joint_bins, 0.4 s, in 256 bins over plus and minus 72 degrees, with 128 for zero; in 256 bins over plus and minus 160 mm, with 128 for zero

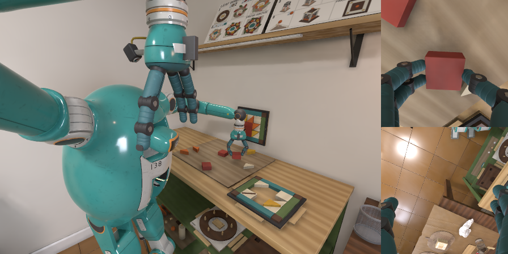R joints 121 84 -70 112 127 -109 -28, 327 -250 451, 0 0 -100, 0 100 0, 126, tips 0 -75 146, 12 74 147, -12 74 147. L joints 4 79 -2 100 -101 86 23, 335 527 72, 0 -1 -100, 98 20 0, 47, tips 0 32 145, 12 -32 146, -12 -32 147. Torso joints 482. Base. Camera 472 -506 534, -38 88 -28, 92 39 0

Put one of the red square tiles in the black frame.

128 128 128 128 128 128 128 255 128 128 128 128 128 128 128 128 128 127 130 130 129 130 129 128 65 128 128 128 128 128 128 128 128 128 128 128 128 128
